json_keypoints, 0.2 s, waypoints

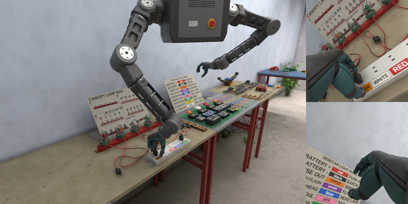R 318 -272 326, 57 10 -82, 80 15 58, 42, tips 15 18 124, 24 75 126, 6 75 125, -10 40 66. L -198 282 48, -3 8 -100, -90 -43 -1, 29, tips 15 -17 124, 15 -79 125, 6 -43 75, -10 -40 66. Base. Camera -951 530 588, 90 -28 -32, -31 -95 -2
{"right": {"points": [249.7, -284.3, 424.2, 292.8, -276.9, 308.2, 342.7, -267.7, 343.9], "thumb": [15.1, 18.0, 124.5], "index": [23.5, 75.1, 125.8], "middle": [6.4, 75.1, 124.8], "ring": [-9.8, 40.1, 65.9]}, "left": {"points": [-194.2, 272.8, 167.6, -219.9, 271.5, 47.9, -175.6, 292.6, 48.2], "thumb": [15.3, -16.8, 124.3], "index": [15.1, -79.1, 125.0], "middle": [5.6, -42.7, 75.0], "ring": [-9.9, -40.3, 66.2]}, "base": [0.0, 0.0, 0.000]}

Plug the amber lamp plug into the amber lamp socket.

{"right": {"points": [250.0, -284.4, 424.2, 293.3, -277.0, 308.4, 342.8, -267.8, 343.8], "thumb": [14.9, 17.7, 124.5], "ring": [-9.9, 40.3, 65.7]}, "left": {"points": [-191.6, 274.5, 171.8, -217.1, 273.5, 52.0, -173.2, 294.3, 52.4], "thumb": [15.4, -16.8, 124.2], "index": [15.2, -76.9, 125.0], "middle": [5.5, -44.2, 78.4], "ring": [-9.9, -40.4, 66.2]}, "base": [0.0, -0.1, 0.000]}
